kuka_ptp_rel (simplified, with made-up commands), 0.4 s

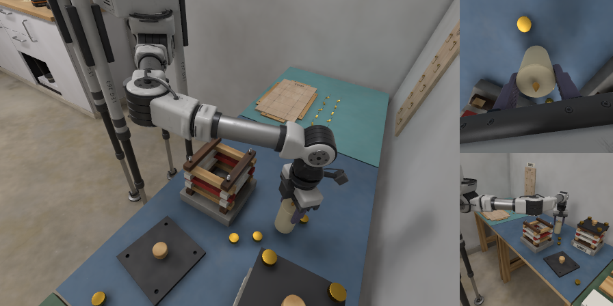R joints 35 92 -94 73 -87 87 -25, 860 14 103, 0 1 -100, 89 -46 0, 53. Torso joints 653. Base. Camera 985 -347 613, -52 51 -69, 66 75 6

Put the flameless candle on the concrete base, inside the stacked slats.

PTP_REL {A1 0.99, A2 5.80, A3 6.05, A4 0.56, A5 3.93, A6 7.35, A7 0.27}
GRIP(48.3)
